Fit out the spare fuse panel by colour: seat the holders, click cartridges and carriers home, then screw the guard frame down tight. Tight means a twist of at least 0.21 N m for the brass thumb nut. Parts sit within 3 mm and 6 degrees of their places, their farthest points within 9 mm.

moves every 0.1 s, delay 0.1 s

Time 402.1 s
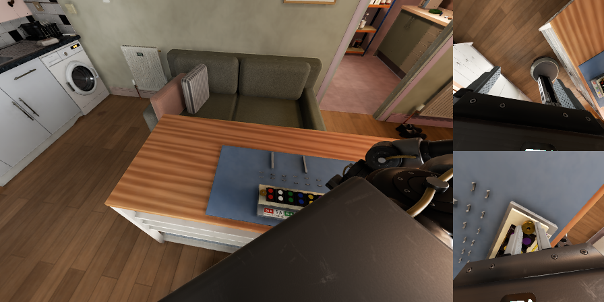C550 R607667322500600500536500407026e643551299 L355546269500600500587500548110e380478211 E471550

R500499500500558500500
R500499500500558500500
R500499500499558500500e501502498
R500499500499558500500
R500499500500558500500
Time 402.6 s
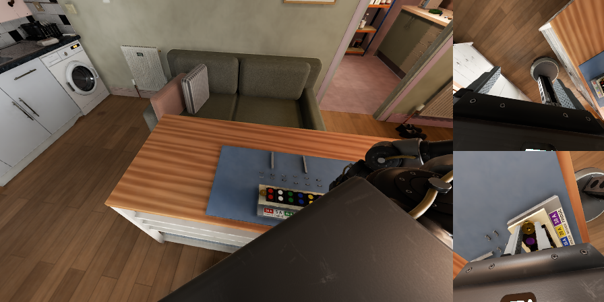C550 R607667322500600500439500421026e643552299 L355546269500600500587500548110e380478211 E471550

R500499500500558500500e500501498
R500499500500558500500
R500499500500558500500
R500499500500558500500e500503496
R500499500500558500500
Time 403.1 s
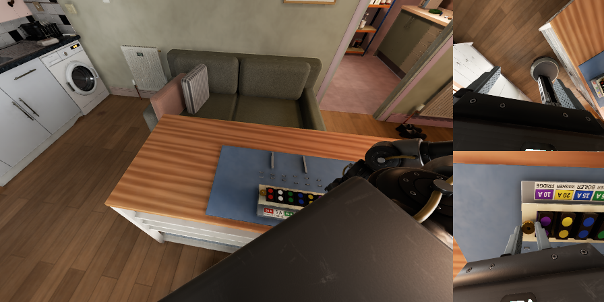C550 R607667322500600500400500501026e643552299 L355546269500600500587500548110e380478211 E471550

R500499500500546500500
R500499500500524500500
hold
hold
hold
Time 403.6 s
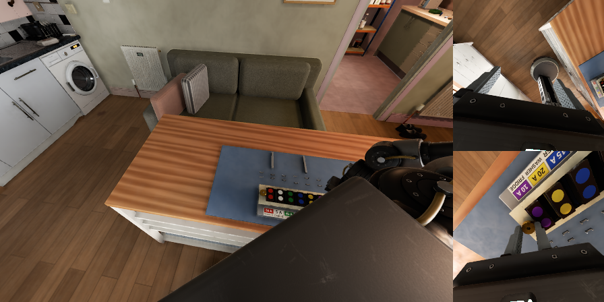C550 R607667322500600500419500559026e643553298 L355546269500600500587500548110e380478211 E471550

hold
hold
R500498500
hold
hold
R500498500500500500510
R500498500500500500509
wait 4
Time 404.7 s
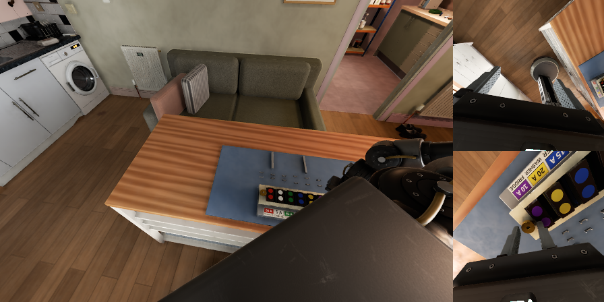C550 R607666322500600500419500559035e644553298 L355546269500600500587500548110e380478211 E471550

R500501500500488500500
R500501500500466500500
R500500500500449500500e501500499
R499500500500443500500
R499500500501442500500
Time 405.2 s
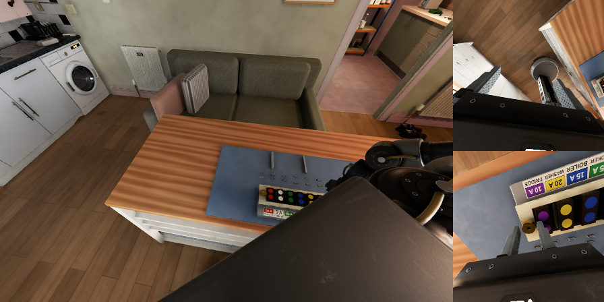C550 R607667322500600500400500502035e643553298 L355546269500600500587500548110e380478211 E471550

R500500499500442500500
R500499500500442500500e500499499
R500500500500442500500
R500500500500442500500
R500500500500443500500
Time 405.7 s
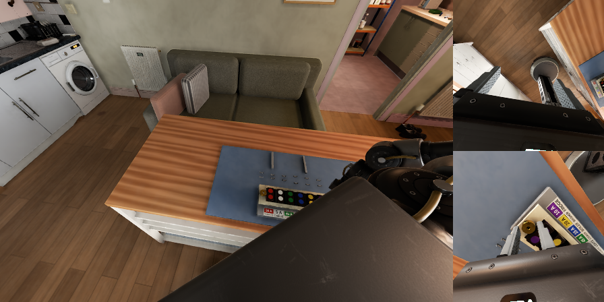C550 R607667322500600500439500421035e643552298 L355546269500600500587500548110e380478211 E471550

R500500500500443500500e500500499
R500500500501443500500
R500500500501442500500
R500500499500442500500
R500499500500442500500e501499501
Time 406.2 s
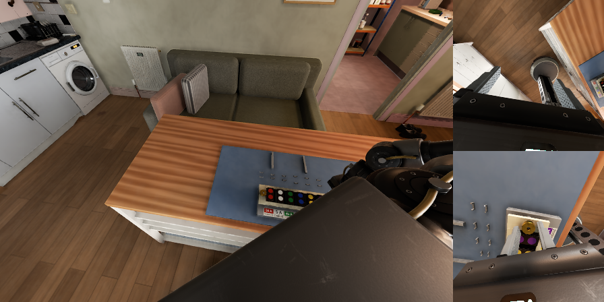C550 R607667322500600500535500406035e643551299 L355546269500600500587500548110e380478211 E471550

R500500500500442500500
R500500500501441500500
R500500500500442500500e500500500
R500499500500443500500
R500500500500442500500
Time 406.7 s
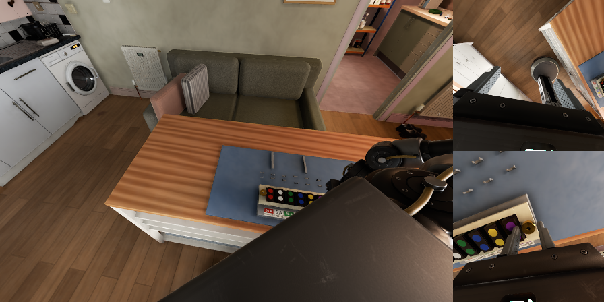C550 R607666322500600500600500492035e643551300 L355546269500600500587500548110e380478211 E471550

R500500499501442500500
R500500500501442500500e501499500
R500499500500443500500
R500500500500442500500
R500500500500442500500e501501500
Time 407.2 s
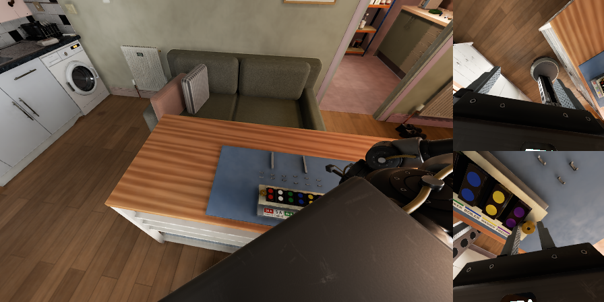C550 R607667322500600500559500581035e642550301 L355546269500600500587500548110e380478211 E471550

R500500500501442500500
R500500500500443500500
R500500499500442500500
R499500500500454500500
R500500500500476500500
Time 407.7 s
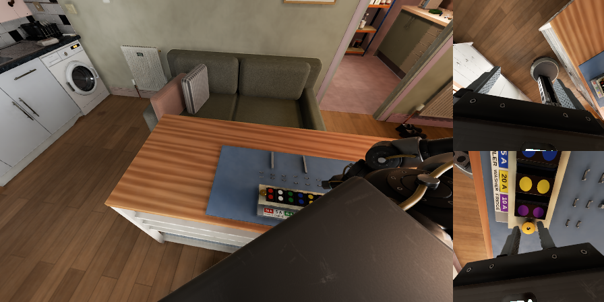C550 R607667322500600500471500596035e642550301 L355546269500600500587500548110e380478211 E471550

hold
hold
hold
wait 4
R500500500500500500465
hold
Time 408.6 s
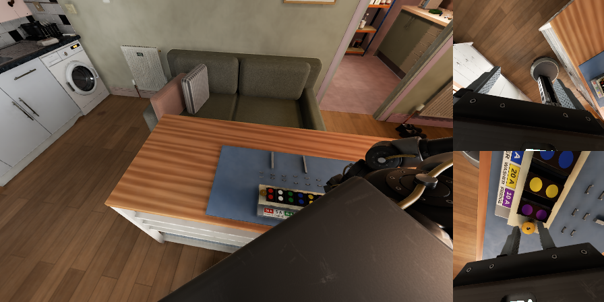C550 R607667322500600500461500592035e642549301 L355546269500600500587500548110e380478211 E471550

hold
hold
hold
hold
R500500500500512500500
R500500500500534500500e501501497
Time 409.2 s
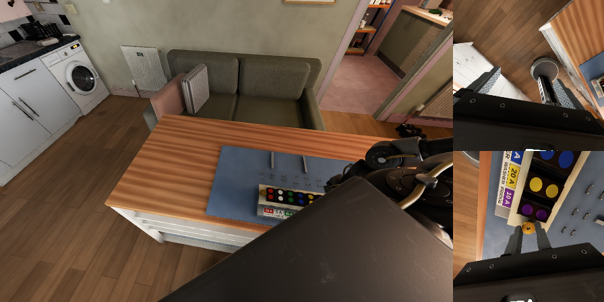C550 R607667322500600500462500592026e642549301 L355546269500600500587500548110e380478211 E471550

R500500500500551500500
R500500500500557500500
R500500500500558500500e501501498
R500500500500558500500
R500500500500558500500
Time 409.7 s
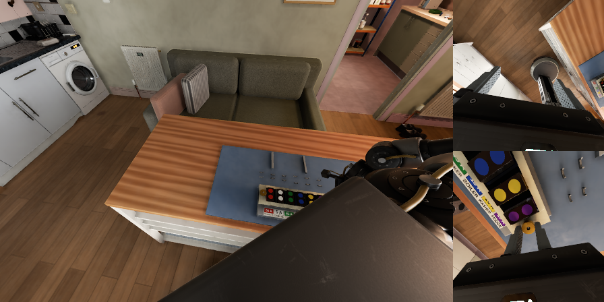C550 R607667322500600500549500587026e642550301 L355546269500600500587500548110e380478211 E471550

R500500500500558500500e502502499
R500500500500558500500
R500500500500558500500
R500500500500558500500
R500500500500558501500e502501498
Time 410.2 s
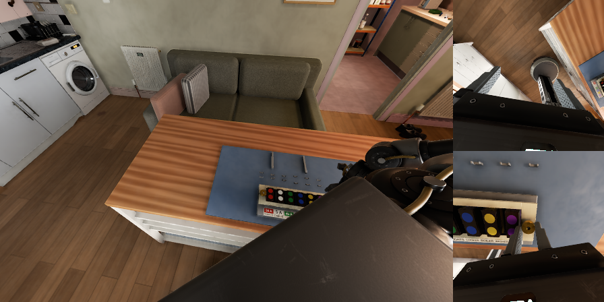C550 R607667322500600500600500503026e643551300 L355546269500600500587500548110e380478211 E471550

R500500500500558501500
R500500500500558501500
R500500500500558501500e501501496
R500500500500558501500
R500500500500558500500
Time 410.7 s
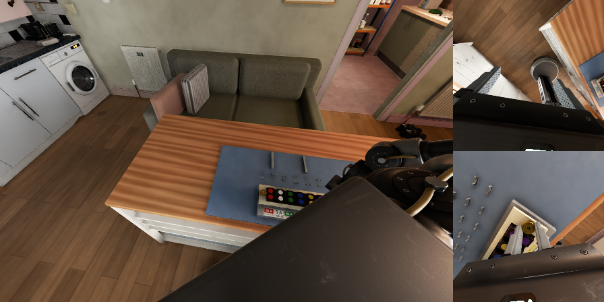C550 R607667322500600500554500416026e643551300 L355546269500600500587500548110e380478211 E471550

R500500500500558500500e502502498
R500500500500558500500
R500500500500558500500
R500500500500550500500
R500500500500536500500
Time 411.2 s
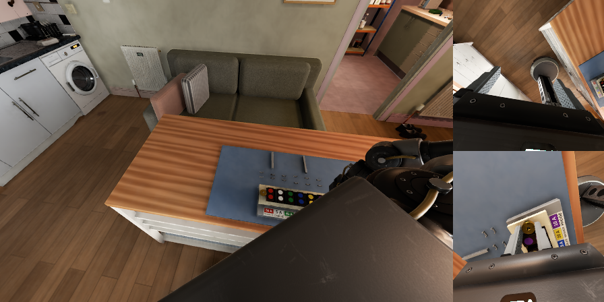C550 R607667322500600500457500410026e643551299 L355546269500600500587500548110e380478211 E471550

R500500500500524500500e501502497
R500500499500519501500
R500500499500519501500
R500500499500519500500
R500500499499528500500
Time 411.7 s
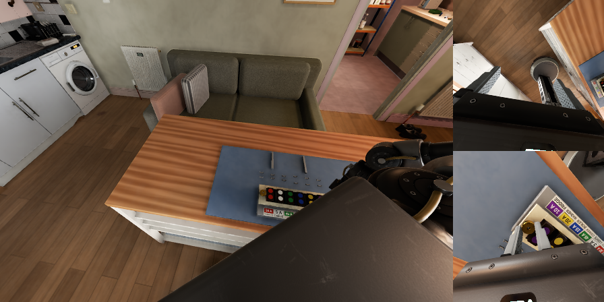C550 R607667322500600501424500435026e643552298 L355546269500600500587500548110e380478211 E471550

R500500499499542500500
R500500499499553500500e501503498
R500500499499557500500
R500500499500549501500
R500500499500535501500
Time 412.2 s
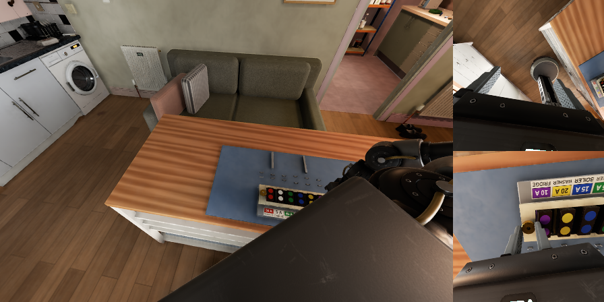C550 R607667322500600500402500518026e643552298 L355546269500600500587500548110e380478211 E471550

R500500499500524500500
R500500499500520500500
R500500499500519501500
R500500499500519501500
R500500499500515500500
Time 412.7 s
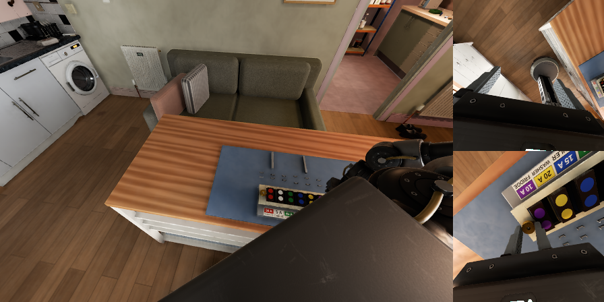C550 R607667322500600500414500551026e643552298 L355546269500600500587500548110e380478211 E471550

hold
R500500500500502500500
Re500503497
hold
hold
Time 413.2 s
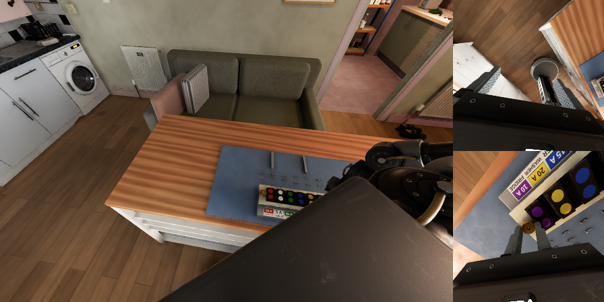C550 R607667322500600500420500559026e643553298 L355546269500600500587500548110e380478211 E471550

hold
R500500499500500500510
R500500499500500500509
hold
hold
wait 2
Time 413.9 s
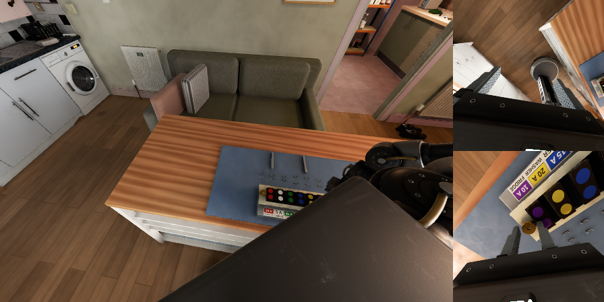C550 R607667321500600500420500559035e644553297 L355546269500600500587500548110e380478211 E471550

R500500501500496500500
R500500501500477500500
R500500500500456500500
R500500500500445500500
R500500500500442500500e499499501
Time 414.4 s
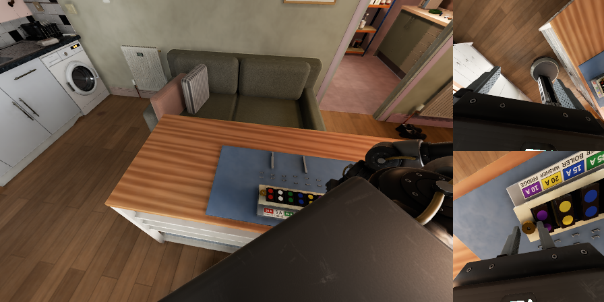C550 R607667322500600500403500522035e643553298 L355546269500600500587500548110e380478211 E471550

R500500500500443500500
R500500500500443500500
R499500500500442500500e500500500
R499500500500442500500
R500500500501442500500
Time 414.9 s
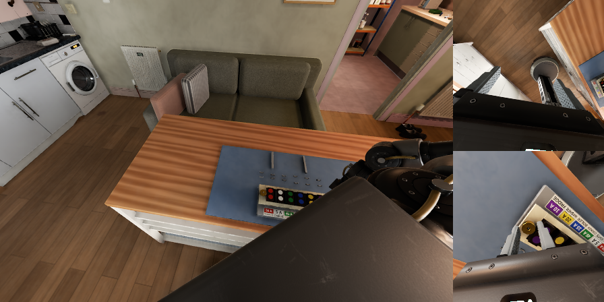C550 R607667322500600500438500422035e643552299 L355546269500600500587500548110e380478211 E471550

R501500499500442500500
R500500500500442500500e500500500
R500500500500442500500
R500500500501442500500
R500499500501442500500
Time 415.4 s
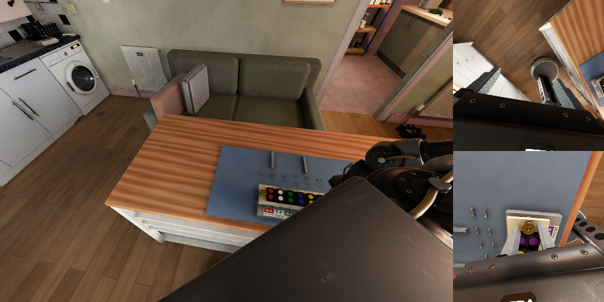C550 R607667322500600500525500403035e643551299 L355546269500600500587500548110e380478211 E471550

R500500500500443499500e500500501
R499500500500442500500
R499500500500443500500
R500500499500443500500
R500500500501442500500e501499499
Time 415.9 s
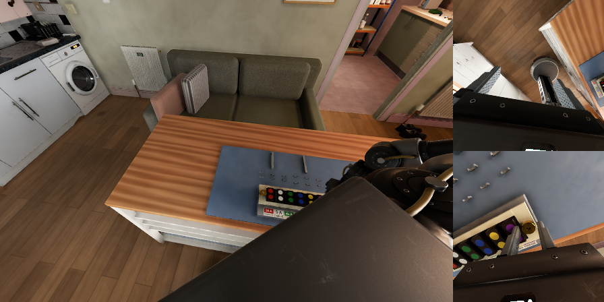C550 R607667322500600500598500481035e642551301 L355546269500600500587500548110e380478211 E471550

R500500500501442500500
R500499500500442500500
R500499500500443500500
R501500500500442500500e501500500
R500500500500442500500
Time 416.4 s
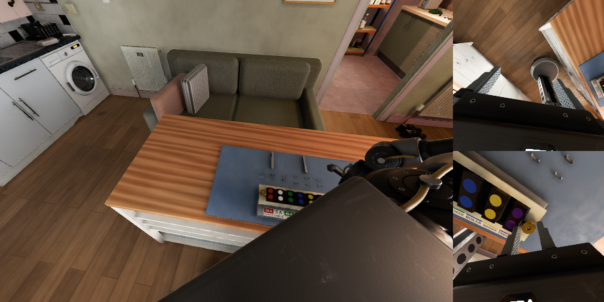C550 R607667322500600500574500567035e642550301 L355546269500600500587500548110e380478211 E471550

R500500500500442500500
R500500500500442500500
R500500499500442500500e501500499
R500500500500446500500
R500500500500465500500
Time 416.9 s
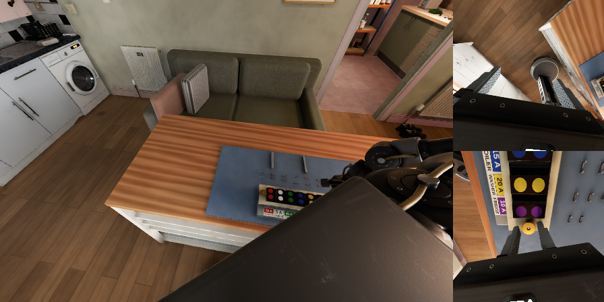C550 R607667322500600500473500596035e642550301 L355546269500600500587500548110e380478211 E471550

R500500499500486500500
hold
hold
R500500500500500500465
hold
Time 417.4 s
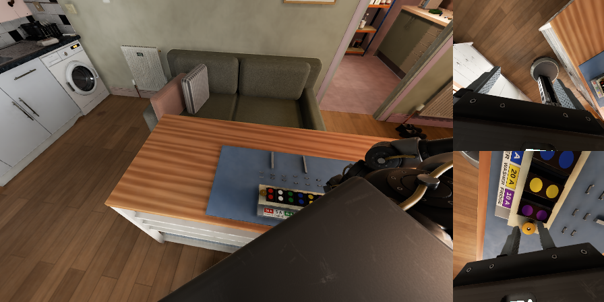C550 R607667321500600500461500592033e642550301 L355546269500600500587500548110e380478211 E471550

hold
hold
R500500500500504500500
R500500500500523500500
R500500500500544500500
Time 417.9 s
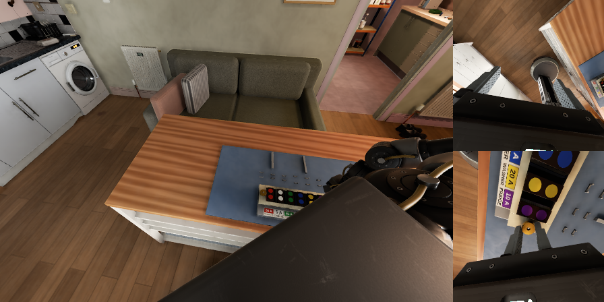C550 R607667322500600500472500596026e642550301 L355546269500600500587500548110e380478211 E471550

R500500500500556500500e501501497
R500500500500558500500
R500500500500558500500
R500499500500558500500
R500499500500558500500e502502497
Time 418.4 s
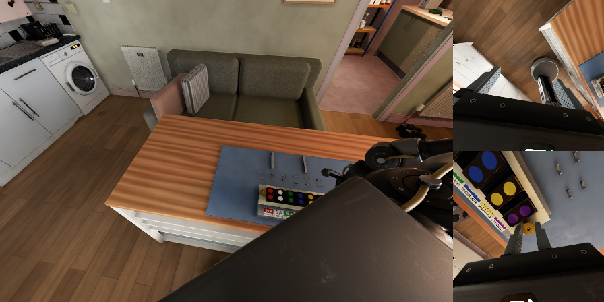C550 R607667322500600500558500581026e642550301 L355546269500600500587500548110e380478211 E471550

R500499500500558500500
R500499500500558500500
R500499499500558500500
R500499499500558500500e501501497
R500499499500558501500
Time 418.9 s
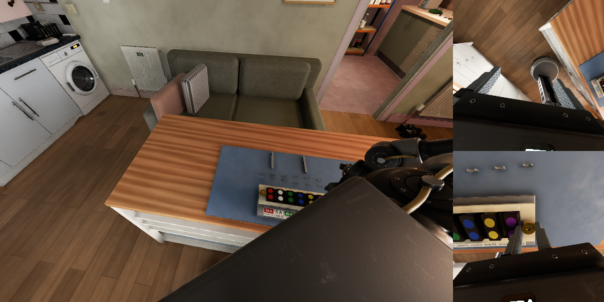C550 R607667322500600500598500482026e642551300 L355546269500600500587500548110e380478211 E471550

R500499500500558501500
R500499500500559500500
R500499500500559500500e501501498
R500499500500558500500
R499499500500558500500
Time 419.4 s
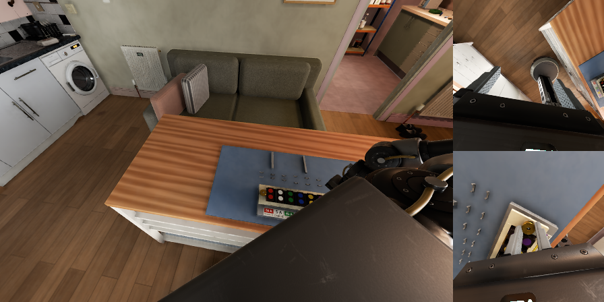C550 R607667322500600500545500411026e642551300 L355546269500600500587500548110e380478211 E471550

R499499500500555500500e501502497
R499499500500543500500
R499499500500529500500
R500499500500521500500
R500499500500519500500
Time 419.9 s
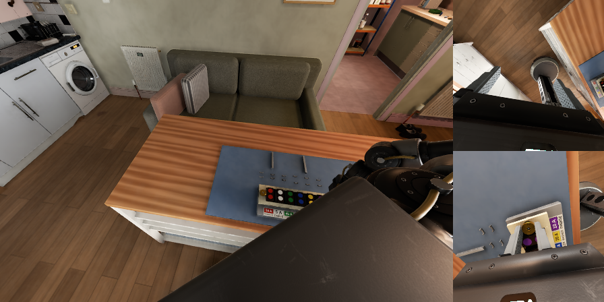C550 R607667322500600500468500405026e643552299 L355546269500600500587500548110e380478211 E471550

R500499500500519500500
R499499500500521500500
R499499500500534500500e502503496
R499499500500548501500
R499499500500556501500
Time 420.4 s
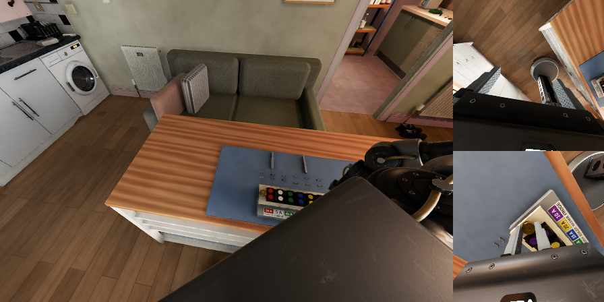C550 R607667321500600500430500428026e643552299 L355546269500600500587500548110e380478211 E471550

R500499500500558500500
R500499500500558500500
R500499500500558500500e502501497
R500499500500557500500
R500499501500554500500
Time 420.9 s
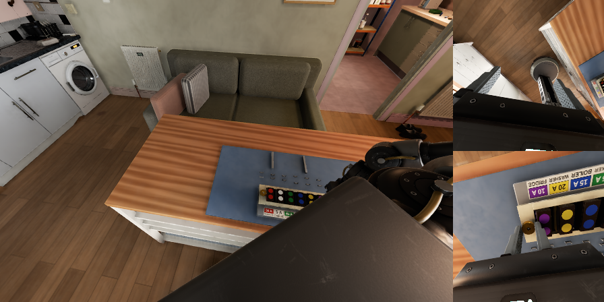C550 R607667321500600500402500522026e643552298 L355546269500600500587500548110e380478211 E471550

R500499500500536500500
hold
hold
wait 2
R500499500500500500510
R500499500500500500509
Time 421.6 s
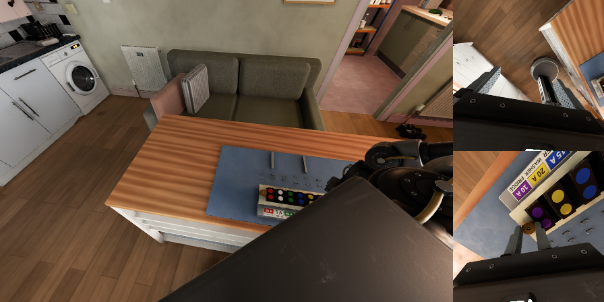C550 R607667321500600500420500560026e643552298 L355546269500600500587500548110e380478211 E471550

hold
R500499500
hold
R500500500
R500500500500488500500e501502497
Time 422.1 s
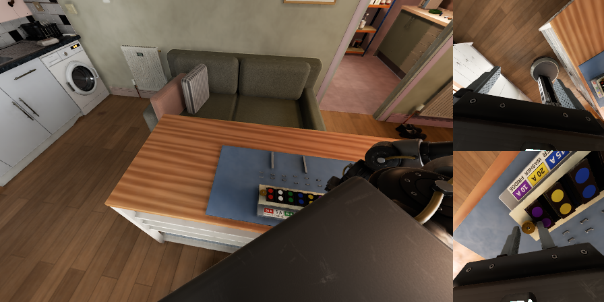C550 R607667322500600500420500560035e643552298 L355546269500600500587500548110e380478211 E471550

R500500500500466500500
R500500500500449500500
R500500499500442500500
R500500500500442500500e501500499
R500500500500442500500
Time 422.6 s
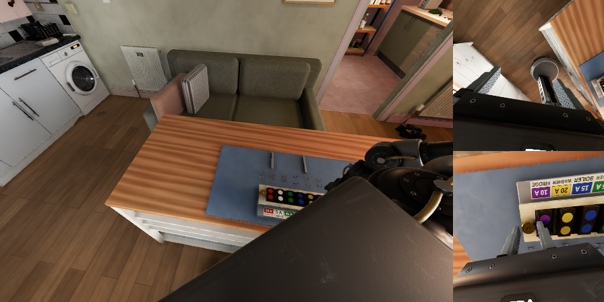C550 R607667322500600500402500482035e643552298 L355546269500600500587500548110e380478211 E471550

R500500500500442500500
R500500499500443500500
R500500500500443500500
R500500500501442500500e501499499
R500500500501441500500
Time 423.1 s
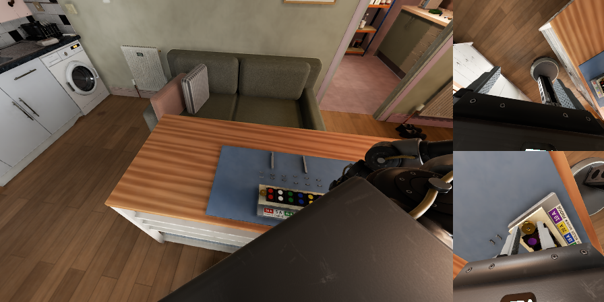C550 R607667322500600500464500407035e643551299 L355546269500600500587500548110e380478211 E471550

R500499500500442500500
R500499500500443499500e500500501
R500500500500442499500
R500500500500441500500
R499500500500442500500
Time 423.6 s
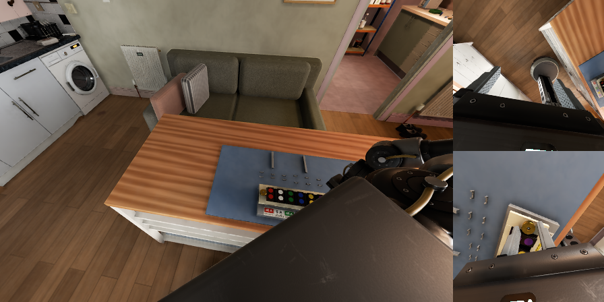C550 R607666322500600500553500415035e643551300 L355545269500600500587500548110e380478211 E471550

R500500500500443500500e501499499
R500500499500442500500
R500500500500443500500
R500500500500442500500
R500500501500442500500e501500499
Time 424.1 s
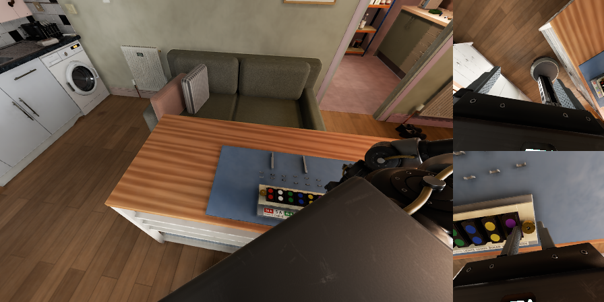C550 R607667322500600500599500512035e642550301 L355546269500600500587500548110e380478211 E471550

R500500500500442500500
R500500500501443500500
R500500499500442500500
R500499499500442500500e501499499
R500499500500442500500
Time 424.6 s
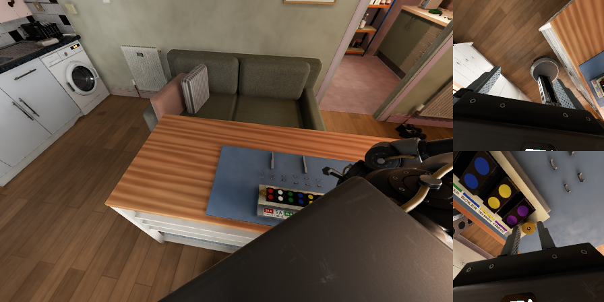C550 R607667322500600500551500586035e642550301 L355546269500600500587500548110e380478211 E471550

R500500500500442500500
R500500500500442500500
R500500500500454500500e501501500
R500500500500476500500
hold
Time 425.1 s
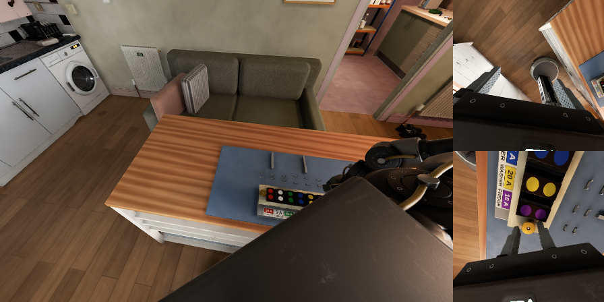C550 R607667322500600500461500592035e642550301 L355546269500600500587500548110e380478211 E471550

hold
R500500500500500500500
R500500500
hold
R500500500500500500465
hold
R500500499
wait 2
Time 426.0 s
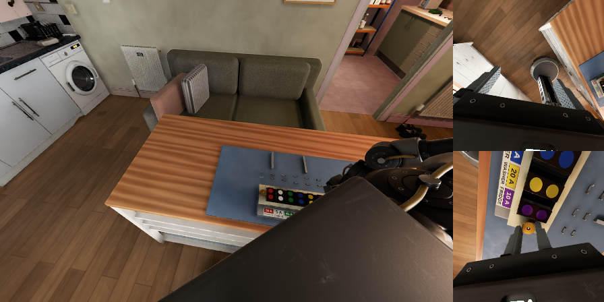C550 R607667322500600500461500592026e642550301 L355546269500600500587500548110e380478211 E471550

hold
R500500500500504500500
R500500500500524500500
R500500500500545500500
R500500500500556500500
R500500500500559500500e501501497
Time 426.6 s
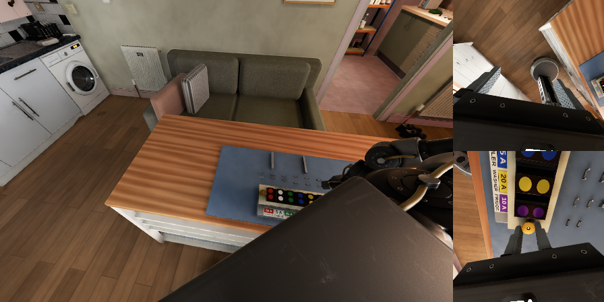C550 R607667322500600500491500600026e642550301 L355546269500600500587500548110e380478211 E471550

R500500500500559500500
R500500500500559500500
R500500500500559500500
R500500500500558500500e501502496
R500500500500559500500
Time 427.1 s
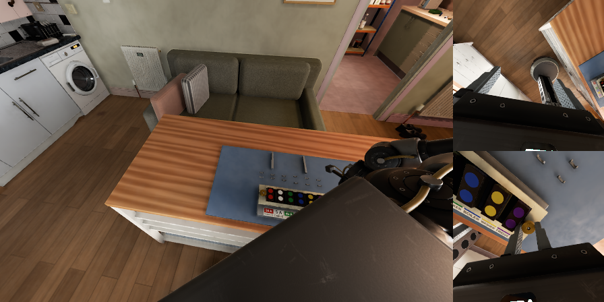C550 R607667322500600500587500549026e642551301 L355546269500600500587500548110e380478211 E471550

R500500500500559500500
R500499500500559500500
R500499500500559500500e501501497
R500499500500559500500
R500499500500560500500
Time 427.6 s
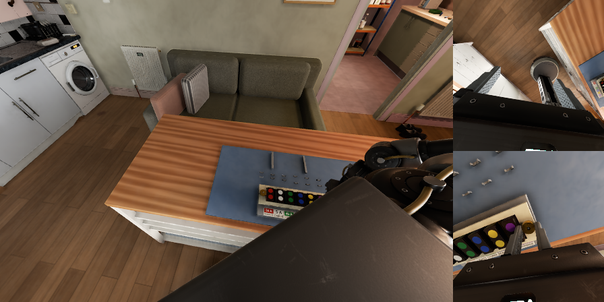C550 R607667321500600500591500459026e643551300 L355546269500600500587500548110e380478211 E471550

R500499500500560500500
R500499500500557500500e502502496
R500499500500551500500
R500499500501543500500
R500499500501539500500
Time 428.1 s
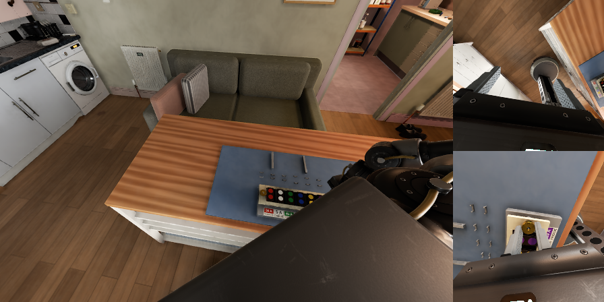C550 R607667322500600500507500400026e643552299 L355546269500600500587500548110e380478211 E471550

R500499500500537500500
R500499500500538500500
R500499500500538500500e501502496
R500499500500537500500
R500499500500538500500
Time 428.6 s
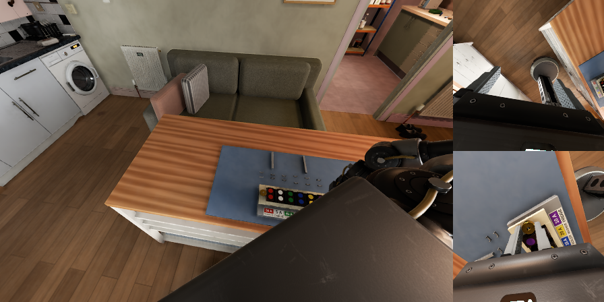C550 R607667322500600500443500418026e643552299 L355546269500600500587500548110e380478211 E471550

R500499500500538500500
R500500500500489500500
R500500500500474500500
hold
hold
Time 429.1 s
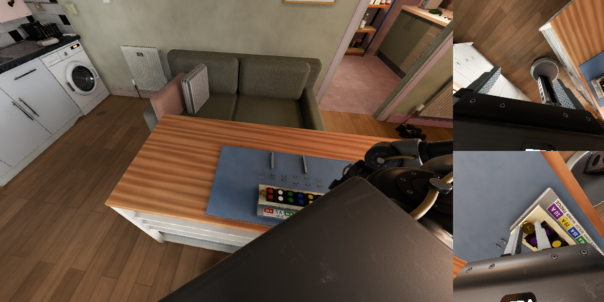C550 R607667322500600500435500424026e643552300 L355546269500600500587500548110e380478211 E471550

hold
R500500500500503500500
R500500500500507500500
R500500500500510500500e501502497
R500500500500510500500
hold
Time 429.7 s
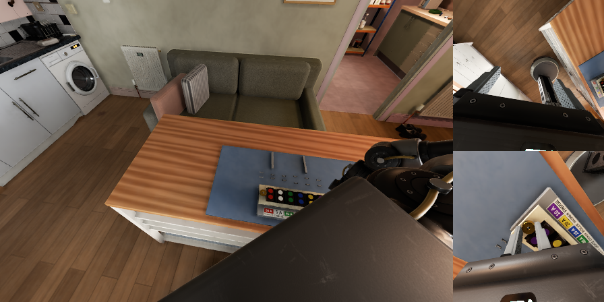C550 R607667322500600500430500429026e643552299 L355546269500600500587500548110e380478211 E471550

hold
hold
R500500500500501500513
hold
hold
hold
